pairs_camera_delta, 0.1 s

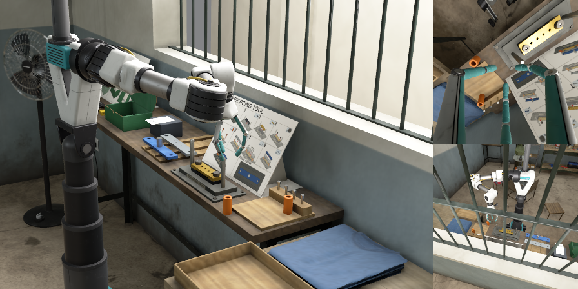R 37 31 2099, 6 88 46, 55 -42 72, 51, tips 0 -32 200, 28 16 200, -27 16 200. Base. Camera 916, 1 -94 -34

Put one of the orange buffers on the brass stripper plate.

position x=+19 y=+39 z=-47 rotation rx=+5.1 ry=-4.3 rz=-5.5 grip=-1 thumb thumb_x=+0 thumb_y=+0 thumb_z=+0 index index_x=+1 index_y=+0 index_z=+0 middle middle_x=+0 middle_y=+0 middle_z=+0 | base forward=+0 left=+0 turn_left=+0.0
